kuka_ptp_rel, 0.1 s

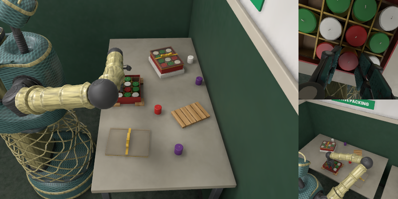R joints 116 22 73 125 -74 -71 -87, 502 74 72, 1 0 -100, 7 -100 0, 40. Torso joints 512. Base. Camera 698 -1057 1098, -1 71 -71, 100 2 1

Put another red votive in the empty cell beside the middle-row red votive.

PTP_REL {A1 -0.05, A2 0.03, A3 -0.08, A4 0.03, A5 -0.08, A6 0.06, A7 -0.03}
GRIP(50.6)
